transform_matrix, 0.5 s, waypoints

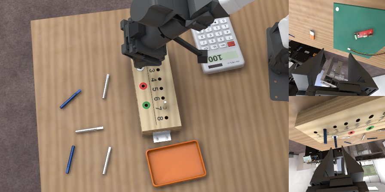R 405 -252 81, 63 6 -77, -10 99 0, 28. L 349 325 116, 41 -19 -89, -6 97 -24, 75. Camera 367 244 1045, 2 -39 -92, -100 -5 0
right matrix: -0.768 -0.103 0.633 0.405 -0.081 0.995 0.064 -0.252 -0.636 -0.002 -0.772 0.081; gripper: 0.028
left matrix: -0.908 -0.058 0.415 0.349 -0.150 0.970 -0.192 0.325 -0.391 -0.236 -0.889 0.116; gripper: 0.075

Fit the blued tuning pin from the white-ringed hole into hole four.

right matrix: -0.768 -0.103 0.633 0.403 -0.081 0.995 0.064 -0.252 -0.636 -0.002 -0.772 0.061
